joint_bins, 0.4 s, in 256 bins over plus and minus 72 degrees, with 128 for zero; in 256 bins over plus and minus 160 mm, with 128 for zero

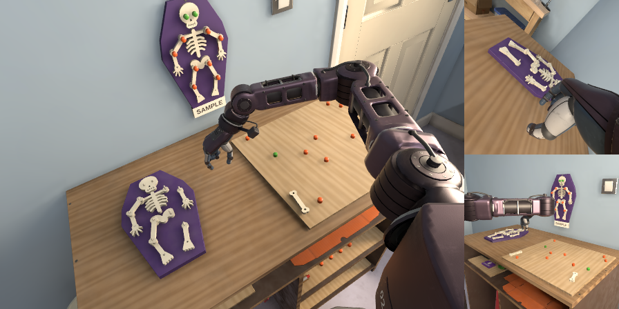R joints 100 93 -104 102 99 -51 -18, 429 -410 94, -1 0 -100, 92 40 -1, 24, tips 13 14 104, 12 65 106, 6 37 62, -8 34 55, -18 33 50. Torso joints 604. Base. Camera 270 109 640, 16 -70 -69, -99 -10 -13

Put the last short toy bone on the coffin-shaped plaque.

139 155 126 126 148 99 72 76 128 128 128 128 128 128 128 128 128 128 128 128 128 128 128 130 128 128 128
